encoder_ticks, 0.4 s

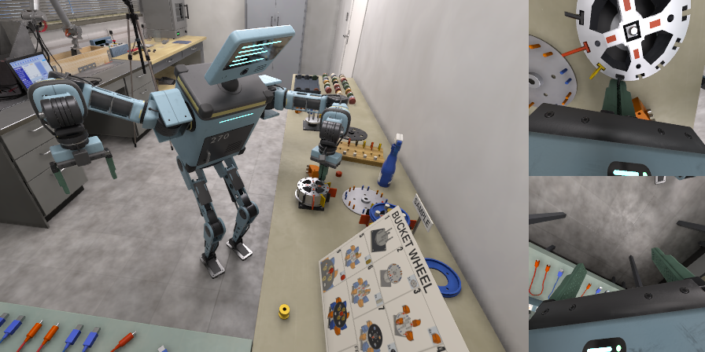R joints 75 125 -37 110 117 -93 -3, 274 -577 240, 0 0 -100, 0 100 0, 110. L joints 121 39 -88 100 90 -92 165, 525 180 79, 1 0 -100, -97 -23 -1, 3. Torso joints 354. Base. Camera 1066 -606 708, -62 54 -57, 64 77 3
2900,3467,1629,3294,3379,990,2017,110,3422,2488,1048,3191,3072,1002,3927,3,354,0,0,2048

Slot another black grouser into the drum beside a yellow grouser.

2900,3467,1629,3294,3379,990,2017,110,3413,2488,1046,3191,3065,1009,3927,0,354,0,0,2048
